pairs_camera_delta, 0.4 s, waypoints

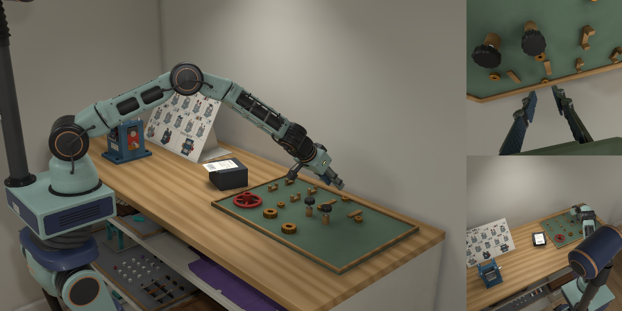R 326 87 1786, 54 50 67, -64 -27 72, 40. Base. Camera 830, -1 -93 -36

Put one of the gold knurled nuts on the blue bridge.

position x=+51 y=+46 z=+69 rotation rx=+0.3 ry=-0.3 rz=-0.6 | base forward=+0 left=+0 turn_left=+0.0
